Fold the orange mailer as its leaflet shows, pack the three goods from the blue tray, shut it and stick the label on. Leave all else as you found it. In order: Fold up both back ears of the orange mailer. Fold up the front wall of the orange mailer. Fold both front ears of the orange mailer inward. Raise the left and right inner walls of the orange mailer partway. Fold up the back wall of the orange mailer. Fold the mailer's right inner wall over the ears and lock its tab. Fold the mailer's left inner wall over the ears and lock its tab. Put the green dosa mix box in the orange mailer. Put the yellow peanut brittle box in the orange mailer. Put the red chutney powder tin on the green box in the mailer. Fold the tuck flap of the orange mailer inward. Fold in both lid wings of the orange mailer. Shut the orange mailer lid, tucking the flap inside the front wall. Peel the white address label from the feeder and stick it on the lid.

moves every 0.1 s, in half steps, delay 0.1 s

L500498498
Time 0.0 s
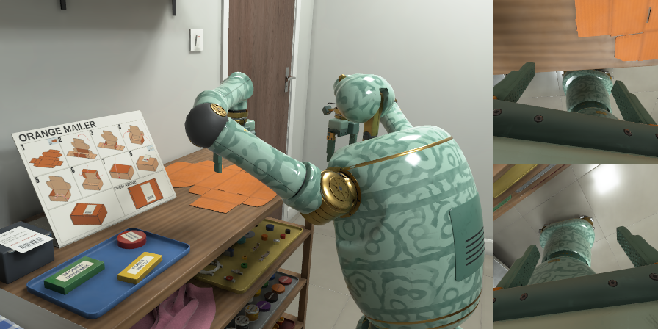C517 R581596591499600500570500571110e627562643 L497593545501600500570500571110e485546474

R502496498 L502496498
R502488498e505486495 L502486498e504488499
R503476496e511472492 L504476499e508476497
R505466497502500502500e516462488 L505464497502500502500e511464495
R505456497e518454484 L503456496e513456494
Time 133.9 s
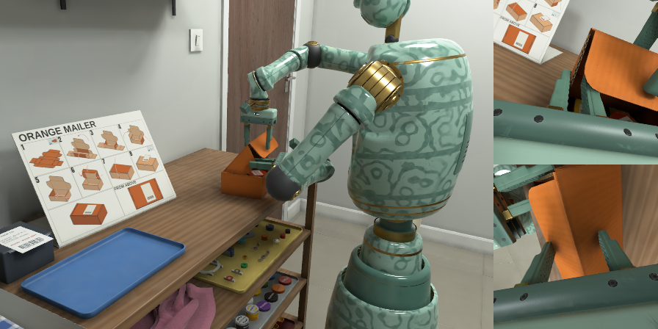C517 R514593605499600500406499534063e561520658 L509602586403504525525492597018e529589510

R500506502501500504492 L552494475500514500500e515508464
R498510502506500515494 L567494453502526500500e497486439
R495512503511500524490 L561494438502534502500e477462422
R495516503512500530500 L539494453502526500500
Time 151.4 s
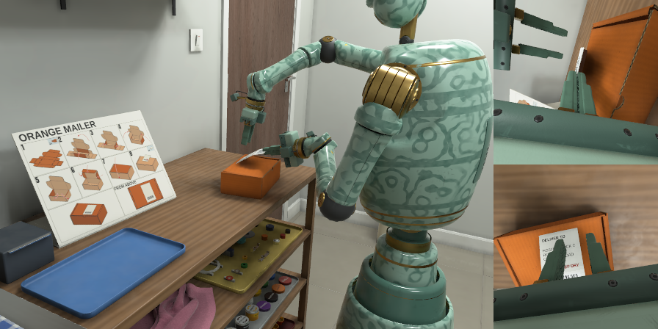C517 R503596626481598506532500595030e575514655 L521600613420525555525597492000e565603514

R492544458500500502500 L513532496
R495546477 L511530495
R499538492 L510526497
R500532500 L506514499
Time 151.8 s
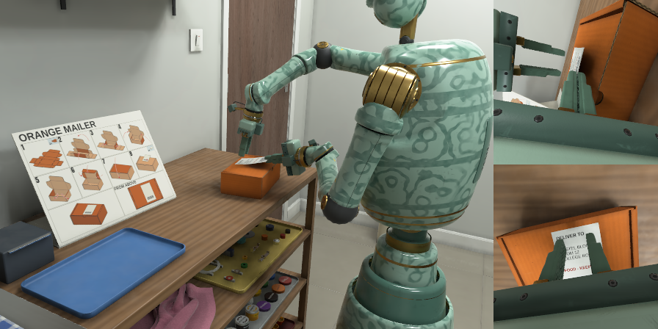C517 R502604619480598506532500595030e570519649 L523607612420525554525597492000e566604512

R502528500
R500522500 L500500498
R500518498
hold
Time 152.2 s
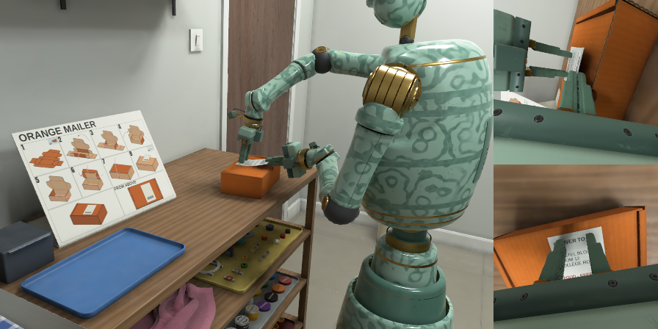C517 R502610619480598506532500595030e569523649 L524608612420525555525597492000e567604511

R502510500
hold
hold
L502494500500498500514
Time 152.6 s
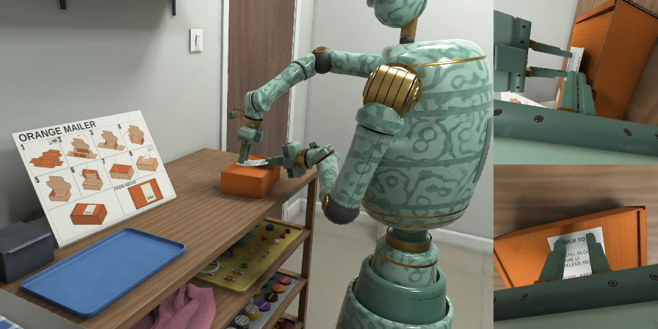C517 R502610619480598507532500595030e569523649 L524608612420525554525597491000e567604511

L505490497
L516490484
L521494469
L515492452e501506454
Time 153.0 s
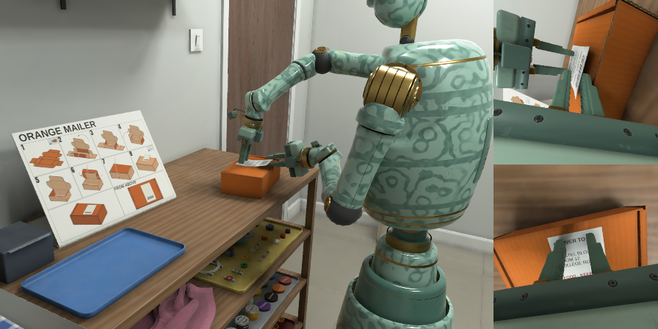C517 R502610619480598506532500595030e569523649 L526607610420525554525597492014e568605511

R502506498 L503490438502500500506
R508494497 L490488430
R519482493e505474505 L482488425500500500505
R540480486e511462510 L477480418
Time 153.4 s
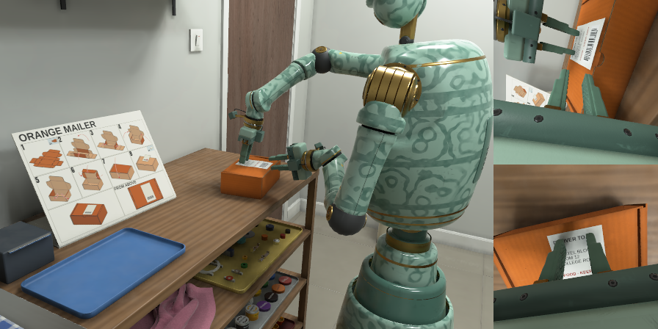C517 R503609619480598506532500595030e569523649 L526605597420525554525596492026e568606499

R557492480 L472472411500500502505
R542506486 L471470409
R517516494 L470472413
R502518498 L479482447e485480447
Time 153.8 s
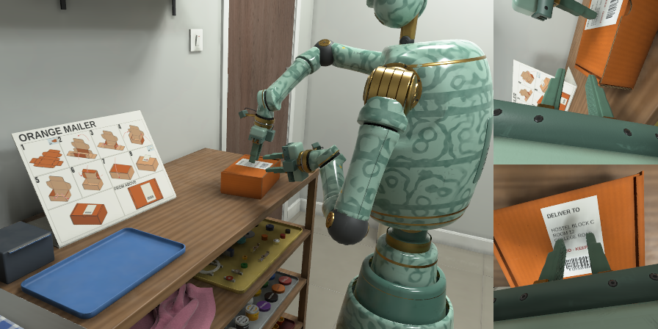C517 R511608616479598506532500595030e572517651 L521599579420525555525597492030e564603481

R502516498 L491492480e491490480
R508496497 L500498498e498498500
R519482495 Le502502502
R540482488
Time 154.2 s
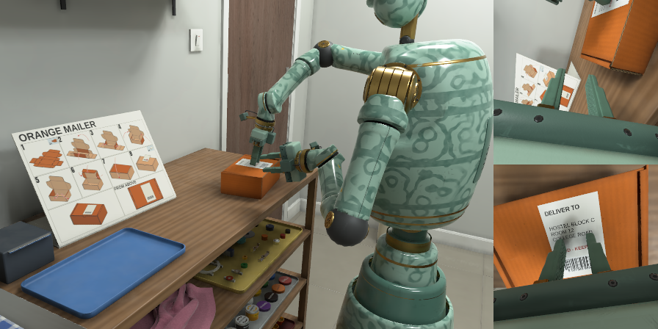C517 R512610616480598506531500595030e571518651 L519598574420525554525597492030e562600474

R557494480e517496523
R545508484e510514518
R517514494e503518508
R502518498
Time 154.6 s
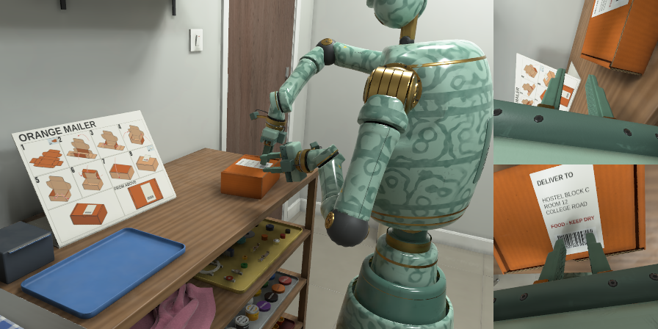C517 R521609613480598506532500595030e574516655 L519598574420525554524597492030e563600474

R500516500 L500500500
R502512500
R502512500500500498500
hold
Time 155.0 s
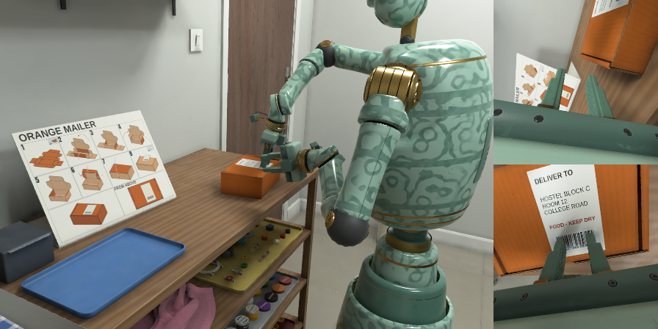C517 R521611613479598507532500595030e574518655 L519598574420525554524597492030e563600474

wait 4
L498500502
hold
hold
hold
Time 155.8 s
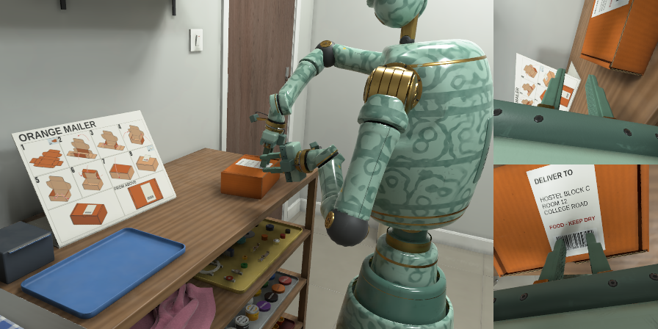C517 R521611613480598507532500595030e574518655 L519598574420525554524597492030e563600474

R502486500 L497494492500500500516
R503462505500500500511 L495486481500500500533
R508444525 L493482477
R519446551500500500514 L493484477500500500517
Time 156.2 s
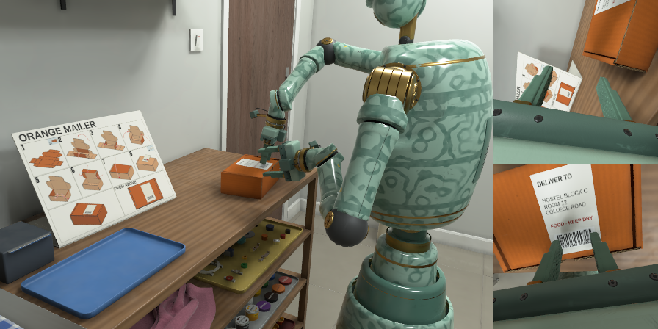C517 R521606614480598507531500595041e575516655 L518596572420525554524597492063e562600473

R526448572 L493484477
R529452581500500498510 L495484479
R530460585 L496490485
R532472587500500500507
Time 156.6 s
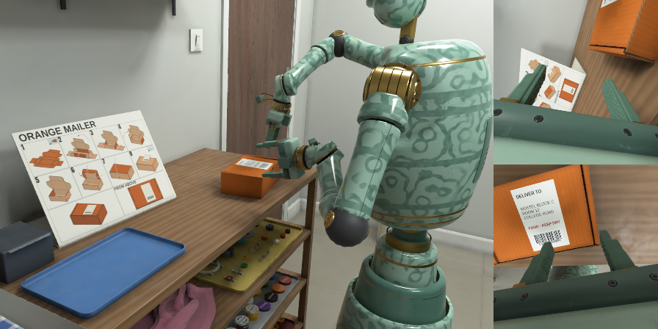C517 R526595629480598507531500595065e586509665 L516593567420525555525597492080e561597468

R533482592
R533488594500500500508
R533490596
R532492587
